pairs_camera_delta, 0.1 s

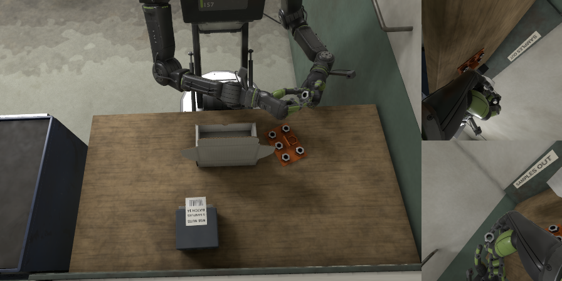R 284 -135 875, 95 -31 10, 31 80 -51, 10, tips 15 30 124, 16 63 125, 6 45 63, -10 42 56, -22 42 51. L 323 -140 905, -41 21 -89, 21 -92 -32, 22, tips 15 -21 124, 15 -73 126, 6 -43 74, -10 -40 66, -22 -39 59. Base. Camera 1774, -4 -39 -92

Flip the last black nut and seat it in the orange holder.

R: position x=-4 y=+21 z=+11 rotation rx=-2.2 ry=-9.4 rz=+3.5 grip=-10 thumb thumb_x=+1 thumb_y=+14 thumb_z=-4 index index_x=+2 index_y=-13 index_z=-4 middle middle_x=+0 middle_y=+0 middle_z=+0 ring ring_x=-1 ring_y=+0 ring_z=+1 little little_x=+0 little_y=+0 little_z=+0 | L: position x=+12 y=+16 z=+5 rotation rx=-1.8 ry=+7.7 rz=-4.9 grip=-1 thumb thumb_x=+0 thumb_y=+0 thumb_z=+0 index index_x=+0 index_y=+0 index_z=+0 middle middle_x=+0 middle_y=+0 middle_z=+0 ring ring_x=+0 ring_y=+0 ring_z=+0 little little_x=+0 little_y=+0 little_z=-1
